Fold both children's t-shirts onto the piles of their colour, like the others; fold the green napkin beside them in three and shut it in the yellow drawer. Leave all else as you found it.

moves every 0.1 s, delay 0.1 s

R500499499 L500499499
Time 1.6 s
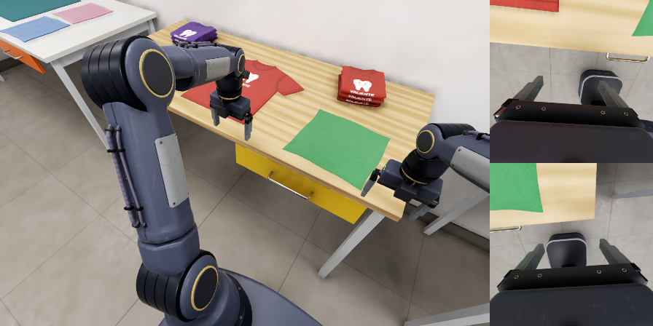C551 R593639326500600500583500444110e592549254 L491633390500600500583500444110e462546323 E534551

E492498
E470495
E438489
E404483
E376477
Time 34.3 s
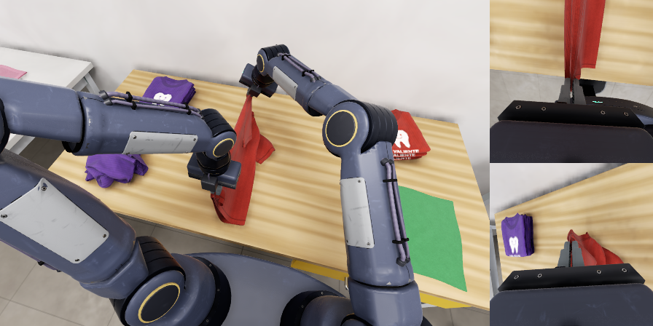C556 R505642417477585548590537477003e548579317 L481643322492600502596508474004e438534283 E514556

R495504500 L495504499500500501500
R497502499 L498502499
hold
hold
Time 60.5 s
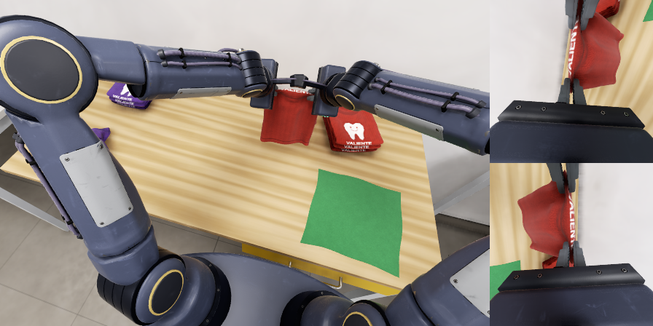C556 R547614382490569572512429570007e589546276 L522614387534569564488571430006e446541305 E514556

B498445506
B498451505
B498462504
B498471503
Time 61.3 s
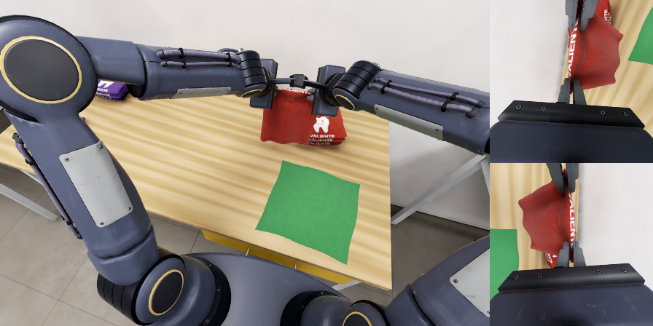C556 R547614382490569572512429570007e589546276 L522614387534569564488571430006e445541305 E514556

hold
hold
hold
E498500
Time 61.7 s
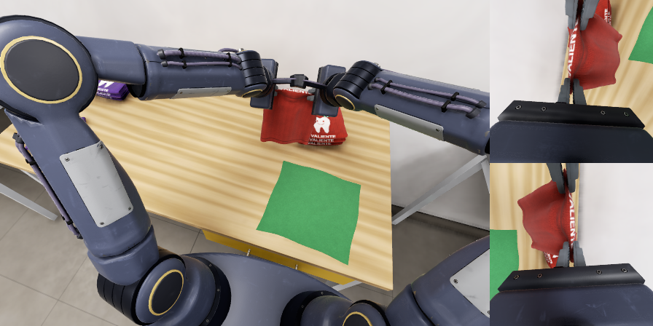C556 R547614382490569572512429570007e590546276 L522614387534569564488571430006e446541305 E514556

R499499499 E482496
E455491
E431486
E425485
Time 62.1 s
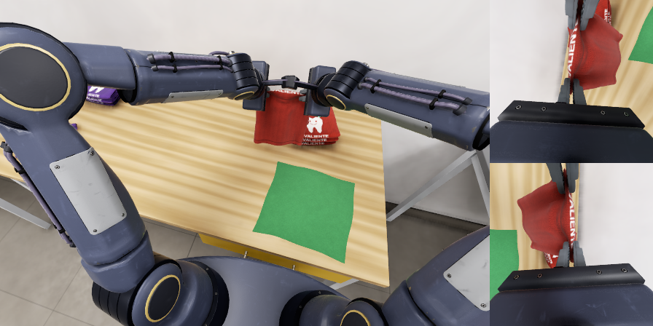C555 R532614386483569570505429571007e585546284 L506614388528569567495571429006e439541299 E508555

E442488
hold
hold
hold
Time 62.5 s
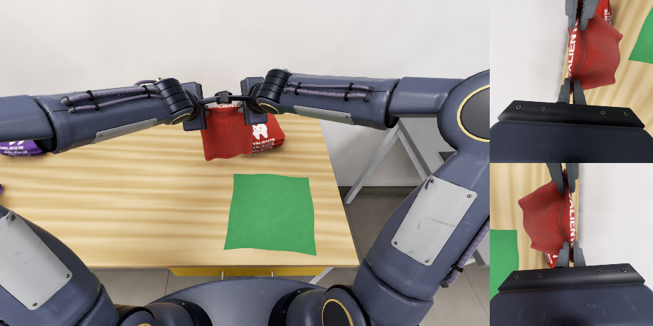C552 R495615388467569564488429570007e570547302 L470615384511569572512571430006e425542282 E495552

hold
hold
hold
hold
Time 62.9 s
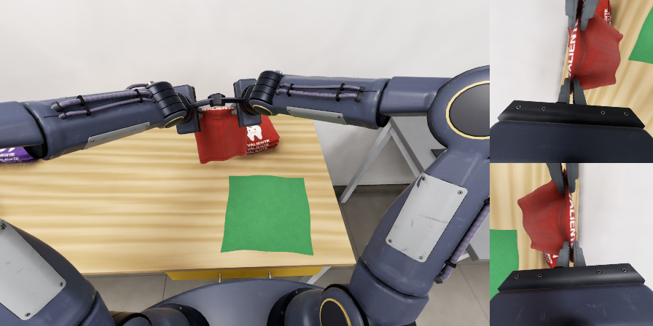C552 R494615388466569564487429570007e569547302 L468615384511569572513571430006e425542281 E494552

hold
R503499504501499500500 L503499504501500500500
R507498510502499501500 L507498509502499500500
R512497518503499501500 L512497516503498501500
R516496522504498501500 L515496521504498501500
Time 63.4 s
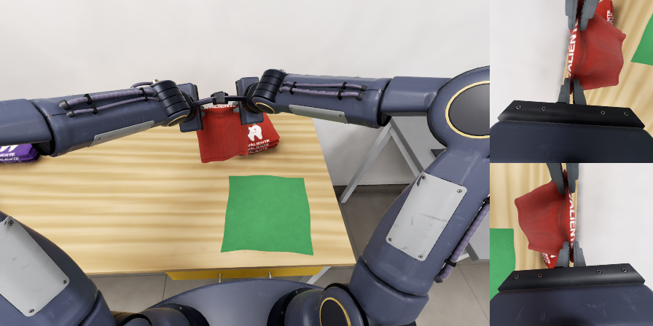C552 R496614392465567565487428568007e571548304 L471615388509567573513572432006e427543284 E494552

R516496524505498501500 L517496523505498501500
R516496524505498501500 L516496522505498501500
R515495524505498501500 L516495522505498501500
R516495525505498501500 L516495523505498501500
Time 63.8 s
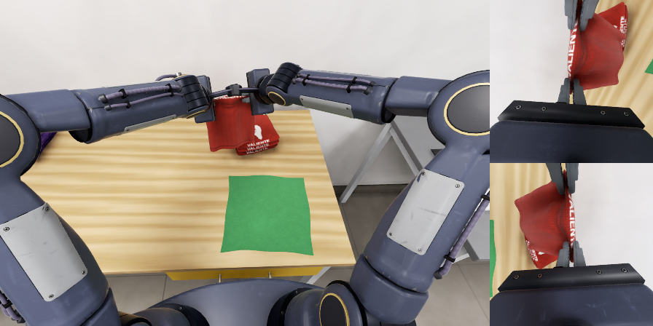C552 R504613404461562568486423562007e575553307 L479613399506562578514577438006e434545292 E494552

R516496525505498501500 L516495523505498501500
R517496525505498501500 L516495523505498501500
R515495523505498501500 L516496522505498501500
R515495524505498502500 L516495522505498501500
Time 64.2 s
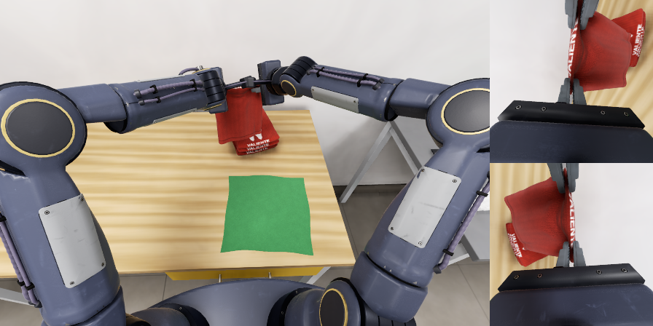C552 R510612414459557571485419557007e580559311 L485612408503558582514581442006e442549299 E494552

R514496524505498502500 L515496522505498501500
R513497524505498501500 L513496522505498501500
R509497525505498501500 L509497523505499501500
R504498526505499501500 L505498524505499501500
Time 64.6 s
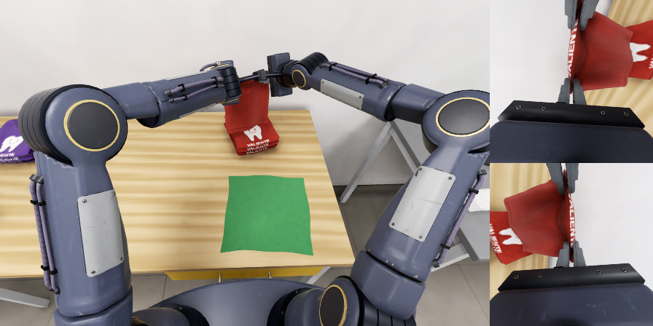C552 R515611425455552573485415551007e584568317 L491611418500552585514584448006e449555306 E494552

R499500527506499502500 L500500526506499502500
R496502527506499502500 L496502527506499502500
R495502527506499502500 L494502527506499502500
R493502527506499501500 L493502526506498501500
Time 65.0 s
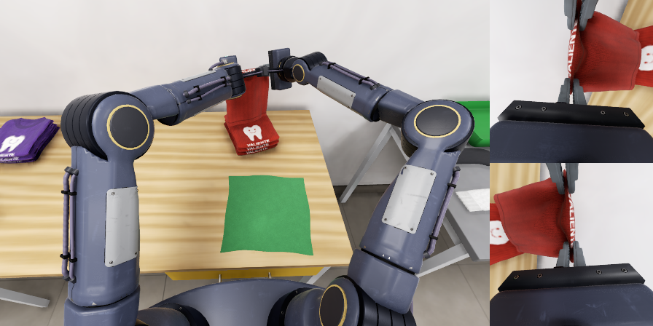C552 R515612437453545576487411544007e583578325 L490612430497546589513588455006e454562312 E494552

R492501528506499502500 L493502526507499501500
R492502528506499502500 L493502527507499502500
R493502528506499502500 L493502527506499502500
R493502526506499502500 L494502526506499501500
